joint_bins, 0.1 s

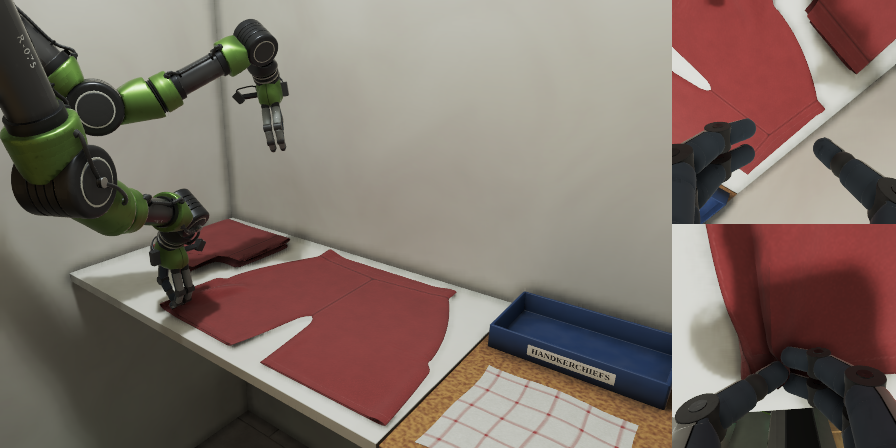R joints -39 11 59 43 -58 97, 393 118 25, 0 1 -100, 21 -98 -1, 0, tips 0 -6 141, 12 7 144, -12 5 144. L joints -14 31 84 -32 -89 -120, 685 119 345, 10 -9 -99, 64 77 -1, 46, tips 0 32 146, 12 -31 147, -12 -31 147. Torso joints 816. Base. Camera 23 -932 588, 58 74 -34, 78 -62 -1

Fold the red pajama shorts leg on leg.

129 126 133 129 127 127 0 128 128 128 128 128 128 128 128 128 128 128 128 128 128 128 93 128 128 128 128 128 128 128 128 128 128 128 128 128
